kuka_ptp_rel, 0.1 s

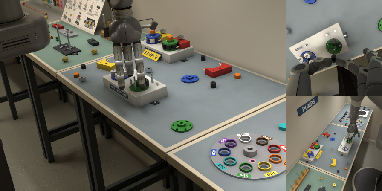R joints -38 45 -48 138 66 38 34, 405 -44 106, 0 0 -100, -46 -89 0, 9, tips 0 -18 158, 30 96 176, 0 14 160, -30 95 176. Torso joints 925. Base. Camera -175 -1113 602, 45 78 -44, 84 -54 -10

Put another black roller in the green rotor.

GRIP(0.0)
